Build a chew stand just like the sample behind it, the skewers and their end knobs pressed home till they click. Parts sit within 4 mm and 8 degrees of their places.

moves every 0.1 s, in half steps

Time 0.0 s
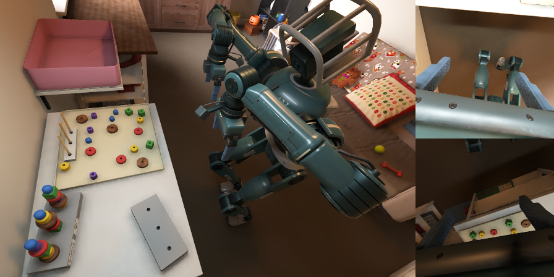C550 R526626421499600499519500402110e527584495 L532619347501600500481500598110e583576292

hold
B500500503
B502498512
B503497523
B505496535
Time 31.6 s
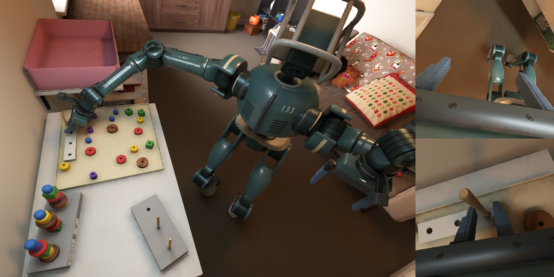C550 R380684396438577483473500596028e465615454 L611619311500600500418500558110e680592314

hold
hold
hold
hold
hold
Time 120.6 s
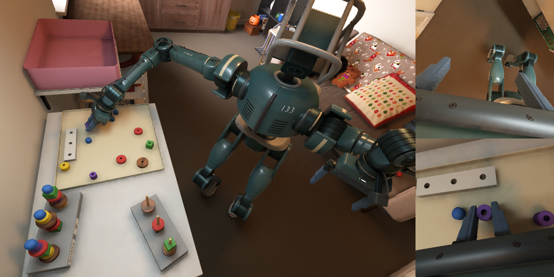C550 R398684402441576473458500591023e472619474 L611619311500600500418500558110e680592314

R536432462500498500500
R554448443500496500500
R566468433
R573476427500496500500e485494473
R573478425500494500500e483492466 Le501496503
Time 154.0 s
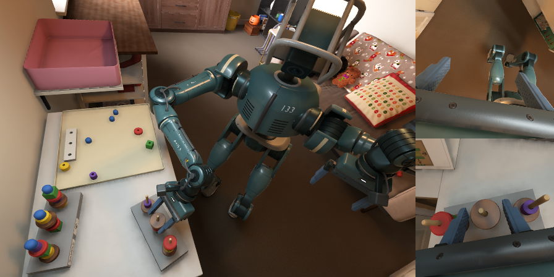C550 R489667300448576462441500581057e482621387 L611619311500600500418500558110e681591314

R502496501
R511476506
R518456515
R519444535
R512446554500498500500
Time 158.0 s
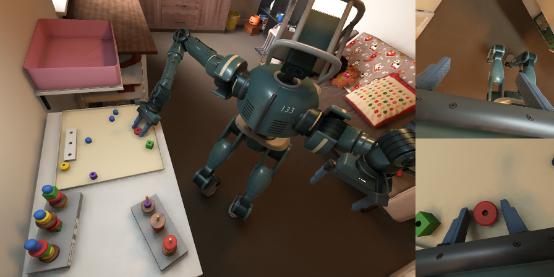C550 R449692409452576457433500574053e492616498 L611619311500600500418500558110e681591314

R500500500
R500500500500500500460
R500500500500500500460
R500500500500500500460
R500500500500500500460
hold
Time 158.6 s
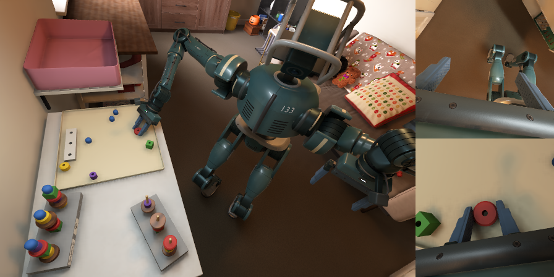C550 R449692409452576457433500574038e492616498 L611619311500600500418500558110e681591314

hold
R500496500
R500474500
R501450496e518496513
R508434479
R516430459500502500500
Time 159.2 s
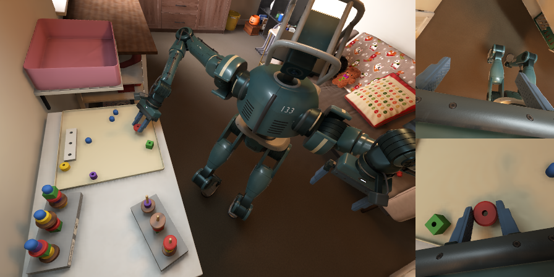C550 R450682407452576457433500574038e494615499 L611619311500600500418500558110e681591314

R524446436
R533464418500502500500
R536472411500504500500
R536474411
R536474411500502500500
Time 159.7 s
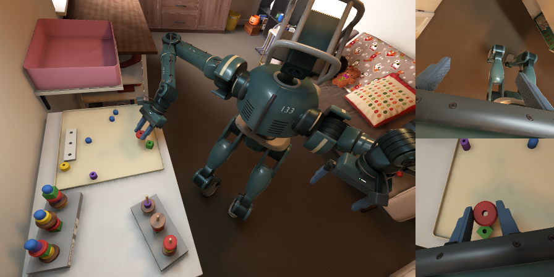C550 R459671386451576458435500576038e478618483 L611619311500600500418500558110e680591314

R536474411500504500500
R537474409e444498383
R537474409500502500500
R536474411500502500500
R538474412500504500500
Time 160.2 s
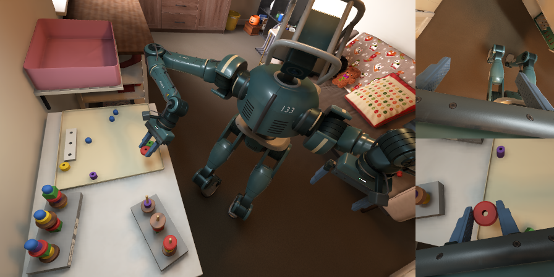C550 R469664361450577460437500578038e464618451 L611619311501600500418500558110e681591314

R538474412
R536474411499502502500
R536474411499502502500e509484392
R538472412500502500500e519478394
R537472414500504500500
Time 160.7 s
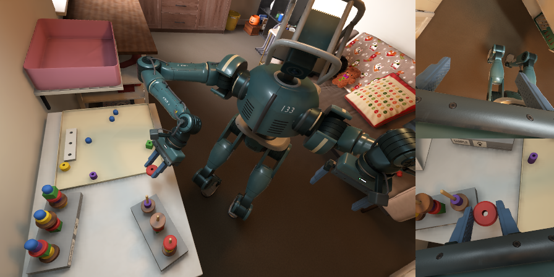C550 R480656336448577461439499580038e466614419 L611619311501600500418500558110e681591314

R533476418
R526482437498502499500
R518488458
R508492478
hold
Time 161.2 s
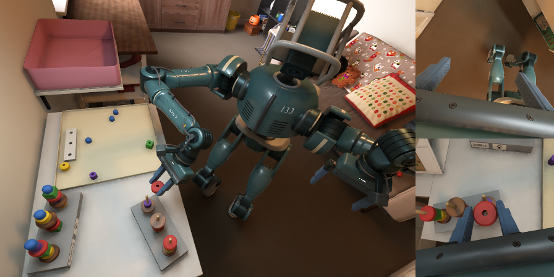C550 R486652321448577462441500581038e472612403 L611619311500600500418500558110e680591314

hold
hold
hold
R481504488
R464506476
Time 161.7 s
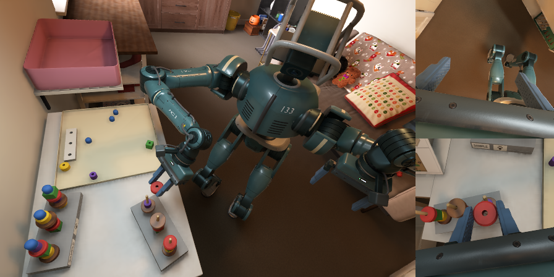C550 R485652320448576462441500581038e471612403 L611619311500600500418500558110e680591314

R462508475
R473508481
R486508491
R496508499
R500512500
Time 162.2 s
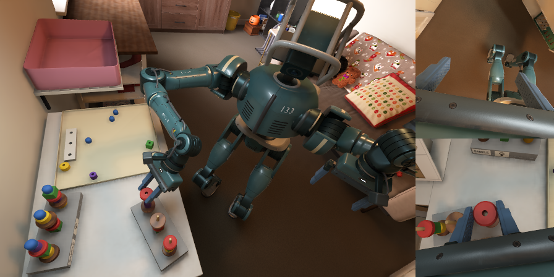C550 R479654315448577462441500581038e472614403 L611619311500600500418500558110e680591314

R500516500
R500526500
R500538500
R500546500
R500546500
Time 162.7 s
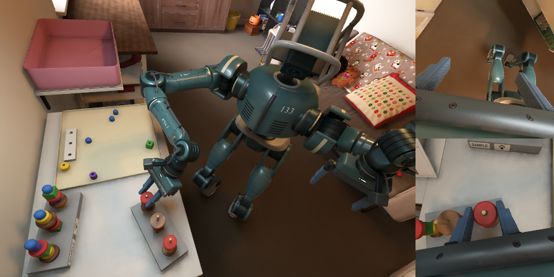C550 R478663315448577462441500581038e471618403 L611619311500600500418500558110e680591314

R502536501
R500522500
hold
hold
hold
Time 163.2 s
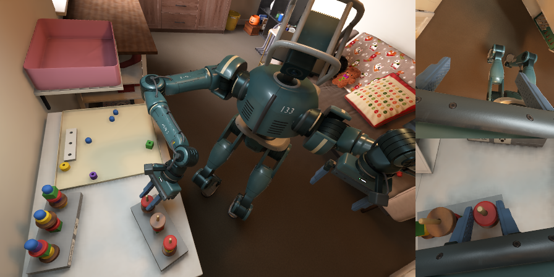C550 R478668315448577462441500581038e472621402 L611619311500600500418500558110e680591314

R500500500500500500511
hold
hold
hold
R501496503
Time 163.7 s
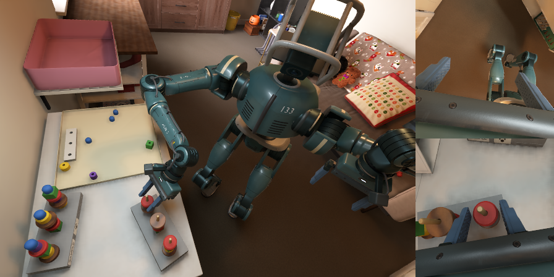C550 R478668315448577462441500581049e472621402 L611619311500600500418500558110e680591314

R510474508
R518448515
R512430524500498500500
R497428531500496500500e489460528
R459460536500494500500e480474552
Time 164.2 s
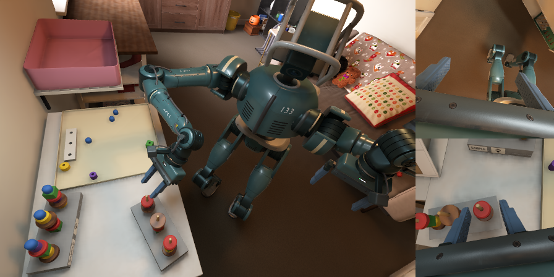C550 R480654321448576461440500580049e470614407 L611619311500600500418500558110e680592314

R424498537500490500500
R409526538500488500500
R409538536500488500500
R412540535500488500500
R411542537500488500500
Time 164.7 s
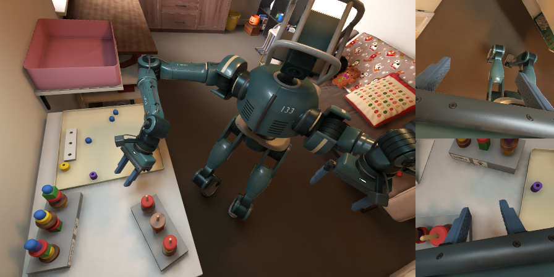C550 R457660331453576456432500573049e464617428 L611619311500600500418500558110e681591314

R411542537500490500500
R414542536500490500500
R414540536500488500500
R413540538500488500500
R416544536500490500500
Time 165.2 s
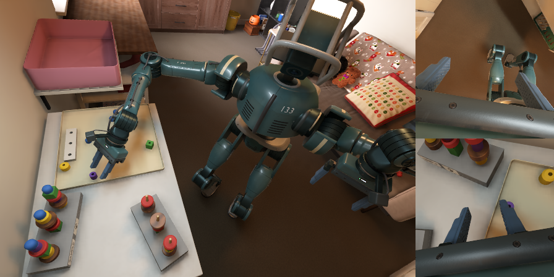C550 R432672341458577451424500565049e463621442 L611619311500600500418500558110e681591314

R424548531500490500500e501506513
R447546521
R472538511499496502500
R492522505
R499506502500500500500
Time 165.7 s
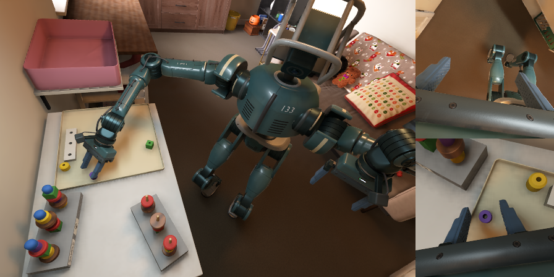C550 R420682346461576449420500561049e464624444 L611619311500600500418500558110e681591314

hold
hold
R503512497500500500487
R508524497
R505526498
R503520499
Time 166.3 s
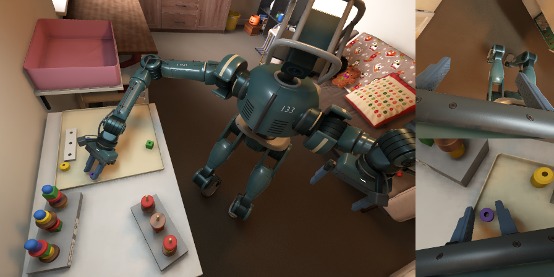C550 R421686345461576449421500561036e464625443 L611619311500600500418500558110e681591314

R500514500
R500508500
hold
hold
hold
R500500500500500500464
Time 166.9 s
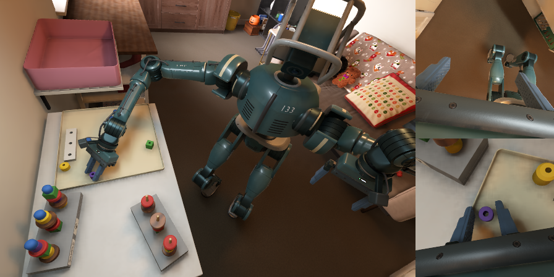C550 R421688345461576449421500561036e464626442 L611619311500600500418500558110e681591314

hold
hold
hold
hold
hold
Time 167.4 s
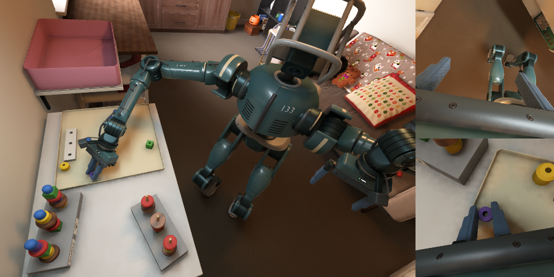C550 R421688345461576449421500561022e464626442 L611619311500600500418500558110e681591314

R500486500
R500458500
R515438489500502500500
R543436471500504500500
R566442456500506500500
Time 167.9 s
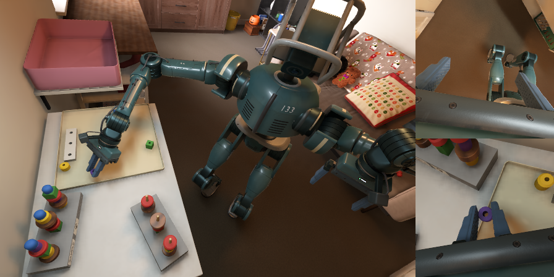C550 R427675341460576449422500562022e464623443 L611619311500600500418500558110e681591314

R574450451500508500500
R577456448500508500500e498482454
R580458447500508500500
R580458447500508500500
R581456445500508500500
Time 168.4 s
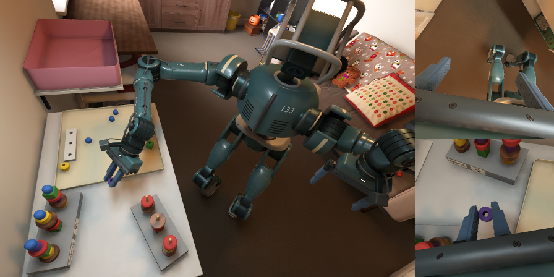C550 R449663327456576453427500568022e464618429 L611619311501600500418500558110e681591314

R580456447501508498500
R580456447500506500500
R580458447500506500500
R582460448500508500500e529472419
R583466446500508500500
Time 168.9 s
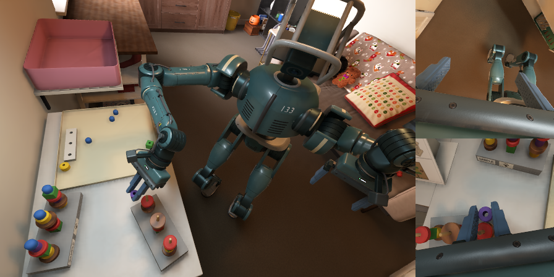C550 R472651312452576456432500573022e469613408 L611619311501600500418500558110e681591314

R583474444502508501500
R586484443500508500500
R588494442500508500500
R588500443500508500500
R588502443500508500500
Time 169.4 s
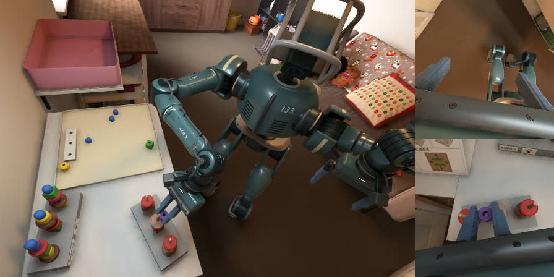C550 R497648296449577461438499579022e484610385 L611619311501600500418500558110e681591314

R574502451497506501500
R554502465497504501500
R531500480500502500500
R514500492
hold
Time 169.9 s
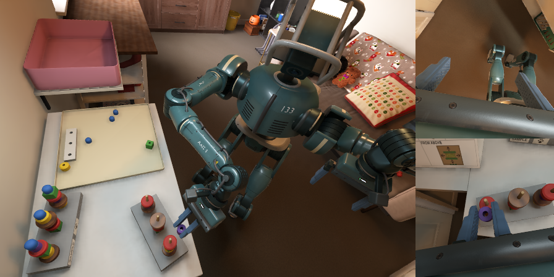C550 R507649290448576462441499581022e496610374 L611619311500600500418500558110e681591314

hold
hold
R483502487
R468504477
R468506477
